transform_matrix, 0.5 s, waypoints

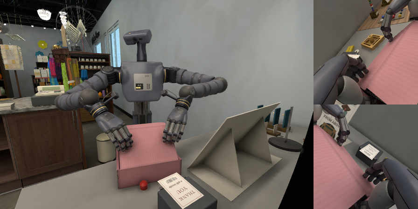R 599 -114 993, -3 26 -96, 78 61 15, 51, tips 16 14 124, 22 80 126, 4 79 125, -13 79 122, -28 81 109. L 578 66 994, 3 -26 -96, -89 43 -15, 49, tips 14 -14 124, 21 -79 125, 4 -77 125, -13 -72 121, -28 -74 109. Base. Camera 1146 -72 1262, -96 15 -21, 16 99 0
right matrix: -0.630 0.776 -0.025 0.599 0.745 0.613 0.262 -0.114 0.219 0.146 -0.965 0.993; gripper: 0.051; thumb: 0.016 0.014 0.124; index: 0.022 0.080 0.126; middle: 0.004 0.079 0.125; ring: -0.013 0.079 0.122; little: -0.028 0.081 0.109
left matrix: -0.456 -0.890 0.032 0.578 -0.863 0.433 -0.262 0.066 0.219 -0.147 -0.965 0.994; gripper: 0.049; thumb: 0.014 -0.014 0.124; index: 0.021 -0.079 0.125; middle: 0.004 -0.077 0.125; ring: -0.013 -0.072 0.121; little: -0.028 -0.074 0.109
base: 0.000 0.000 0.000

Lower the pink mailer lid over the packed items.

right matrix: -0.634 0.773 -0.030 0.600 0.743 0.619 0.254 -0.115 0.215 0.139 -0.967 0.989; thumb: 0.015 0.013 0.124; index: 0.021 0.082 0.125; middle: 0.004 0.082 0.125; ring: -0.013 0.082 0.122; little: -0.028 0.084 0.109
left matrix: -0.445 -0.895 0.028 0.579 -0.869 0.424 -0.257 0.067 0.218 -0.139 -0.966 0.988; gripper: 0.046; thumb: 0.015 -0.016 0.124; index: 0.021 -0.076 0.125; little: -0.028 -0.075 0.109
